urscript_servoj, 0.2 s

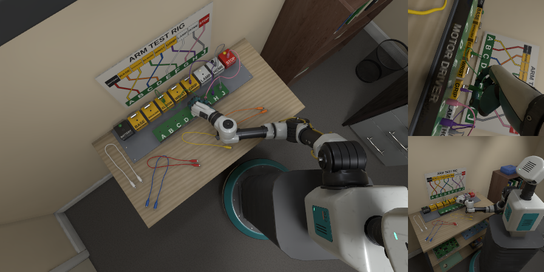R joints -5 27 99 -46 -53 10, 439 -513 100, 8 -91 -40, 99 3 13, 1, tips 19 34 106, 21 56 108, 7 45 63, -10 43 56, -22 41 51. Torso joints 312. Base. Camera 432 -136 1096, -2 -19 -98, -100 4 1
servoj([-0.0825, 0.4742, 1.7359, -0.7990, -0.9244, 0.1716])
rq_move(252)
set_thumb([0.019, 0.034, 0.106])
set_index([0.021, 0.056, 0.108])
set_middle([0.007, 0.045, 0.063])
set_ring([-0.010, 0.043, 0.056])
set_little([-0.022, 0.041, 0.051])
set_torso([0.312])
set_base([0.000, 0.000, 0.0000])

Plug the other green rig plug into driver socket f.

servoj([-0.0844, 0.4583, 1.6697, -0.8585, -0.8701, 0.2295])
rq_move(255)
set_thumb([0.020, 0.044, 0.101])
set_index([0.021, 0.047, 0.103])
set_ring([-0.011, 0.043, 0.056])
set_little([-0.021, 0.041, 0.052])
set_base([0.000, 0.000, -0.0001])
